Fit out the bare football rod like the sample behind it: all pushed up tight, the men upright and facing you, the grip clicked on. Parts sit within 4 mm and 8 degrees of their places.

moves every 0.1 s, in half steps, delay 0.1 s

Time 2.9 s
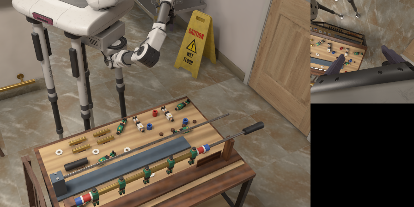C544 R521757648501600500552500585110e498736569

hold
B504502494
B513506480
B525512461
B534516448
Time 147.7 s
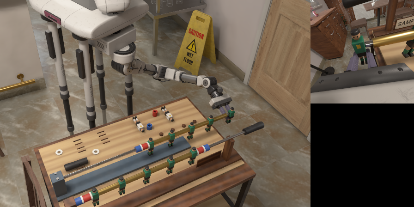C544 R608830564543537418411501454023e519836670

R490500496
R489498494
R493498495
R496498497
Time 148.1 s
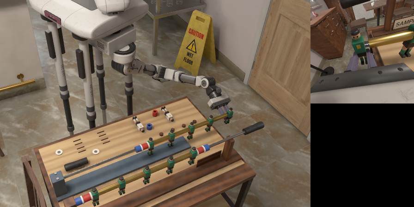C544 R607830563543537418411501454023e519837670

hold
hold
hold
R483498491
R467498482
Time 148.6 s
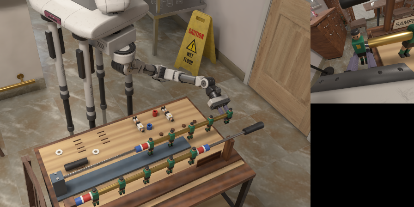C544 R607830563543537418411501454023e518837670

R461500479
R467500480500500500516
R478500488
R489498494
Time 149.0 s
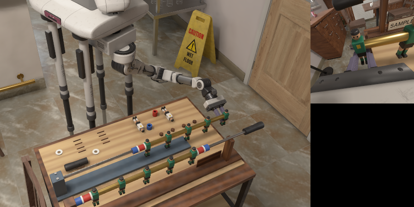C544 R599830559543537418411501454023e516840670

hold
hold
hold
hold
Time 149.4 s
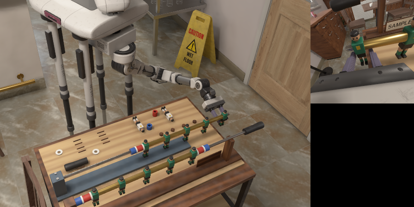C544 R599830559543537418411501454039e516840670

hold
hold
R490492521
R477482541500500500507
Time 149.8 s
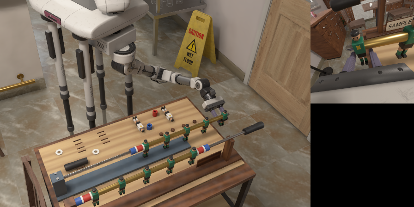C544 R598830560543537418411501454039e516840671

R463464562
R452452563
R449438536
R448430495500502500500
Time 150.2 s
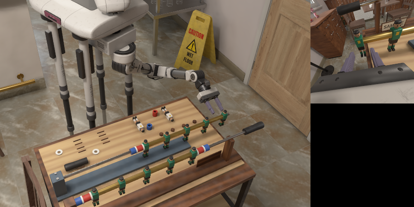C544 R589821571543537418411501454046e508838679

R448430446
R448432414500502498500e564474469
R444438393
R440446388502502498500
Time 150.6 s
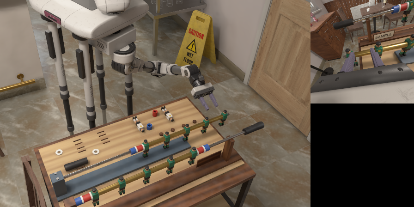C544 R579807556542537418411502455046e519832674

R432456389511504506500
R423464393520508516500
R412472399532510526500
R405480406539512531500
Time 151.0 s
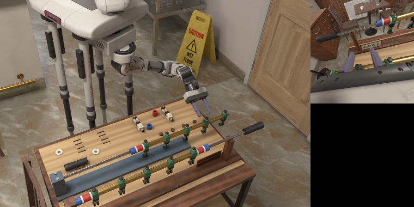C544 R563799535535552422409499459046e541817658

R397482413536510527500
R390484420527508519500
R385486427515506509500
R382490435506504501500
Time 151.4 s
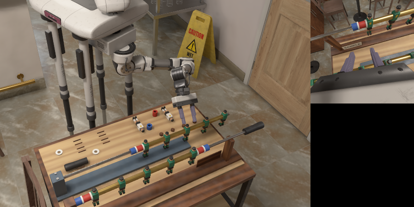C544 R542796518522570433407494463046e554796634

R376494444502504498500
R370498453500504498500
R368504463500504498500
R367508471500504498500
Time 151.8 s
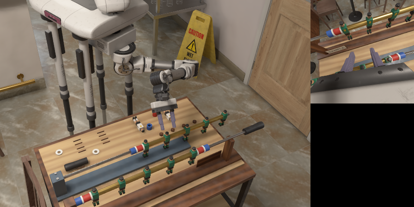C544 R516796508522571433406496465046e556787614

R365514480501504496500
R364518488
R365524497500502498500
R368528501502504498500
